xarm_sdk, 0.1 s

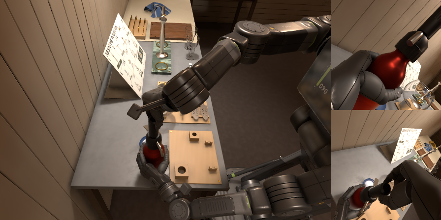R 585 21 298, 0 0 -100, 46 -89 0, 14, tips 12 27 125, 15 66 125, 7 44 63, -10 42 56, -22 41 51. L 582 -1 114, -9 -100 -1, -97 9 -22, 53, tips 31 -12 122, 22 -85 124, 4 -75 128, -12 -78 122, -27 -90 109. Base. Camera 590 401 762, -7 -67 -74, -100 5 4
right.set_servo_cartesian([584.7, 20.6, 297.6, 180.0, -0.1, 27.2])
right.set_gripper_position(121)
right.move_thumb(12.4, 26.5, 124.7)
right.move_index(14.9, 65.8, 124.8)
right.move_middle(6.7, 44.5, 62.7)
right.move_ring(-10.2, 41.9, 56.3)
right.move_little(-21.7, 41.4, 51.3)
left.set_servo_cartesian([581.8, -0.9, 113.6, -93.4, -77.1, 178.1])
left.set_gripper_position(473)
left.move_thumb(30.7, -11.5, 122.3)
left.move_index(22.3, -85.1, 124.1)
left.move_middle(3.8, -74.7, 128.1)
left.move_ring(-12.5, -78.4, 121.8)
left.move_little(-27.2, -89.5, 109.1)
base.move(0.0, 0.0, 0.0)

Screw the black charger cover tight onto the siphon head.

right.set_servo_cartesian([585.4, 20.1, 296.9, 180.0, 0.4, 20.7])
right.set_gripper_position(0)
right.move_thumb(17.1, 46.9, 118.8)
right.move_index(17.2, 51.4, 120.9)
right.move_middle(6.7, 44.4, 62.7)
right.move_ring(-10.1, 43.4, 55.6)
right.move_little(-21.1, 40.8, 51.3)
left.set_servo_cartesian([577.8, 1.2, 99.9, -92.8, -78.3, 177.6])
left.set_gripper_position(344)
left.move_thumb(21.0, -57.8, 109.5)
left.move_index(20.8, -60.3, 121.5)
left.move_middle(4.6, -50.5, 119.6)
left.move_ring(-12.2, -73.2, 121.1)
left.move_little(-27.2, -87.8, 109.6)
base.move(0.0, 0.1, 0.0)
